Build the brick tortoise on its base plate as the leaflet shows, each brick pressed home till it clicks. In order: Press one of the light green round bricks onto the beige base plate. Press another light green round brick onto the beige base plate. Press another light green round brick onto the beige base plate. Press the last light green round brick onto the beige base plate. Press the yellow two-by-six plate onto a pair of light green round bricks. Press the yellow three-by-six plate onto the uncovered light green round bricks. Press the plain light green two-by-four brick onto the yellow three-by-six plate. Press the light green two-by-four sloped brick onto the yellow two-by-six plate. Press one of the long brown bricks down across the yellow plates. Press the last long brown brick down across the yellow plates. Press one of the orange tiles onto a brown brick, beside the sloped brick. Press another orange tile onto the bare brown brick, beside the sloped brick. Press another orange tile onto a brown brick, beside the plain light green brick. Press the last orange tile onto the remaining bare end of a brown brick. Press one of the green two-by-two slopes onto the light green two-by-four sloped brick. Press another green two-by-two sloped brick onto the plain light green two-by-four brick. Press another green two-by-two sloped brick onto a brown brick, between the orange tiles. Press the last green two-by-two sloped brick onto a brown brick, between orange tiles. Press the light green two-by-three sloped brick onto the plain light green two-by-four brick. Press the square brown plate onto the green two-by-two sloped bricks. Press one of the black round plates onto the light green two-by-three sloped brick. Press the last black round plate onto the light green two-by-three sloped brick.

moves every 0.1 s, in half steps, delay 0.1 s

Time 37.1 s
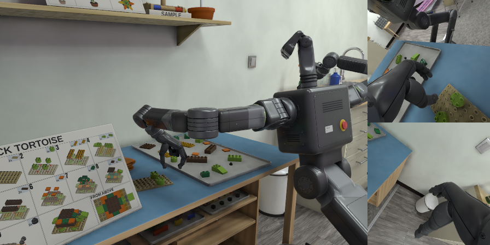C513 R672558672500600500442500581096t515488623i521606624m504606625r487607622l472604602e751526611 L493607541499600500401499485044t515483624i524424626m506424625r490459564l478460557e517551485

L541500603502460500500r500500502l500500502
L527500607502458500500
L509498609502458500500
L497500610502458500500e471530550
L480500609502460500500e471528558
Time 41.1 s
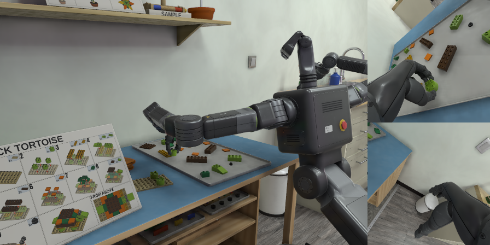C513 R672558672500600500442500581096t515488623i521606624m504606625r487607622l472604602e750526611 L490608589500600500435500424024t515474624i524435626m506435625r490459561l479460555e507562505

L473494420500460498500t503477493r500500497l500499498
L471496419500460500500t503476493l500499498
L471498421500460500500i498513496m499511496r500499498l500499498
L472498422500460500500t503475492r499499498
L471498421498460500500l500499499
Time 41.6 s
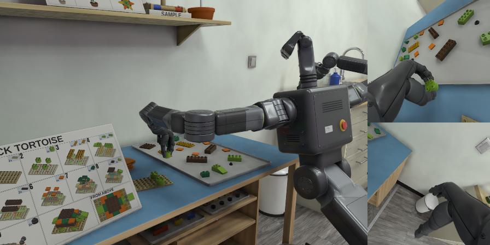C513 R672558672500600500442500581096t515488623i521606624m504606625r487607622l472604602e750526611 L483606570500600501462500408024t514474624i524436626m507435625r490459558l479459552e515553487

L473500420498460500500t504474491i498514495r499499499l500499499
L471500421500460500500
L471498421500460500500t504473491i497515495m500512495r500498499e545474456
L472498422500462500500e541478464
L472498422500460500500t503472491
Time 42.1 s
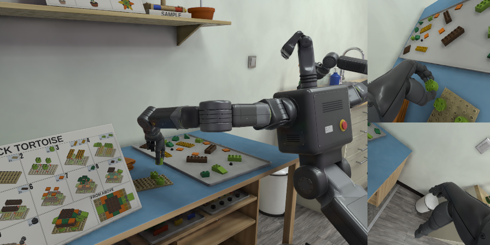C513 R672558672500600500442500581096t515488623i521606624m504606625r487607622l472604602e751526611 L476606550500600500495500400024t515474624i525436626m506435625r490458556l478458551e527544475

L471500421500460500500m499513495
L471500421500460500500
L472500422498462500500
L473504428498464500500
L476516440498470500500
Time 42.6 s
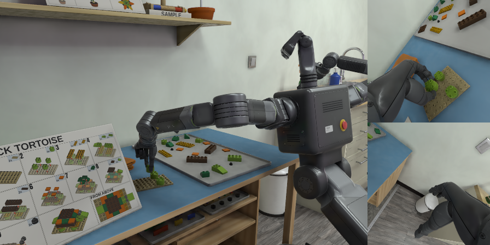C513 R672558672500600500442500581096t515488623i521606624m504606625r487607622l472604602e751526611 L469606531500600500529500404024t515474624i524435626m505435625r490457556l478458551e536538468

L483530455500476500500
L490534476500486500500
L496532493
L499522502
hold
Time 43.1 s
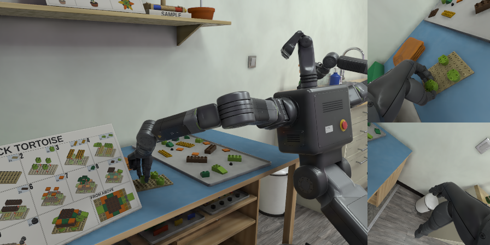C513 R672558672500600500442500581096t515488623i521606624m504606625r487607622l472604602e751526611 L465612521500600500545500411024t515474624i524435626m505435625r490457556l478458551e538538466

hold
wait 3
L501498504
hold
L499498504
hold
